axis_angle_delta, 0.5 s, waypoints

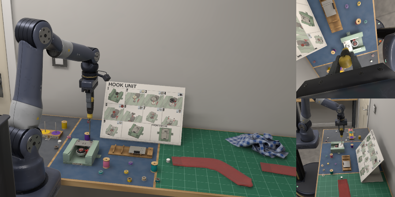R 436 -148 251, 0 0 -100, -100 1 0, 31. Base. Camera -907 -490 814, 93 6 -36, 8 -99 6

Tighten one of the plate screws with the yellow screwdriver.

position: 0.4 -0.2 -1.1; rotation: -0.15 -0.34 0.93 1.3; gripper: 2.5
base: 0.0 0.0 0.0
